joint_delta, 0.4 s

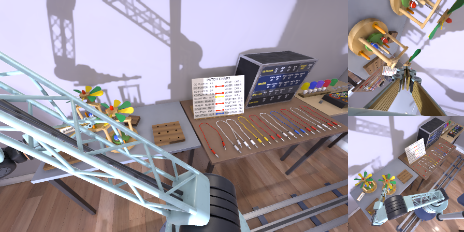R joints -27 48 110 -64 93 41, 691 -2 253, 3 -99 -11, 50 -8 86, 1. Torso joints 42. Base. Camera 33 143 722, 48 -60 -64, -78 -62 0

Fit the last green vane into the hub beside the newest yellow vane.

R468465629406437574499 B500500500
